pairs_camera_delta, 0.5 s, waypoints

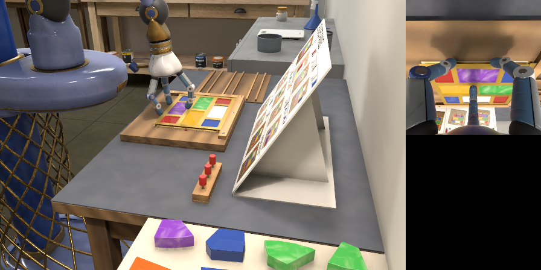R -85 -84 1063, 15 90 41, 70 -39 60, 73, tips 0 -44 146, 39 22 146, -38 22 146. Base. Camera 435, -2 -89 -45

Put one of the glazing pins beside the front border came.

position x=-8 y=-16 z=-5 rotation rx=-0.1 ry=-0.1 rz=+0.0 grip=-1 thumb thumb_x=+0 thumb_y=+0 thumb_z=+0 index index_x=-1 index_y=+0 index_z=+0 middle middle_x=+0 middle_y=+0 middle_z=+0 | base forward=+0 left=+0 turn_left=+0.0
